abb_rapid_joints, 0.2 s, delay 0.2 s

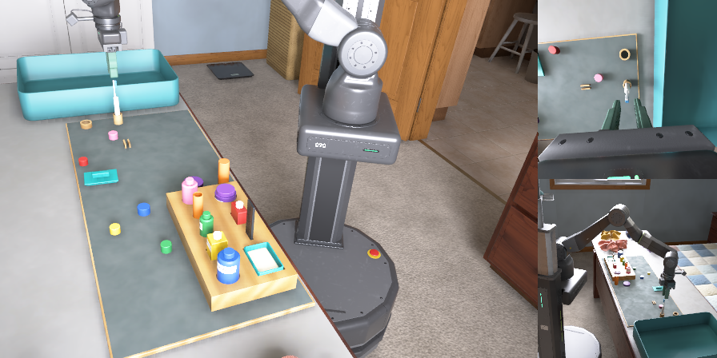R joints 89 60 53 0 67 -28, 1 -663 882, 0 0 -100, -88 -48 0, 24. Torso joints 456. Base. Camera 1246 -162 1400, -83 -3 -55, -8 99 8
MoveAbsJ [89.5,60.2,52.8,0.2,67.0,-28.4], vmax, fine, tool0;
g_MoveTo 23.6;
Set_torso [456.5];
Set_base [0.0,0.0,0.0];

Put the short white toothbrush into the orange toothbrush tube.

MoveAbsJ [89.3,63.5,54.1,-0.1,62.3,-22.7], vmax, fine, tool0;
Set_base [-0.1,0.0,0.0];
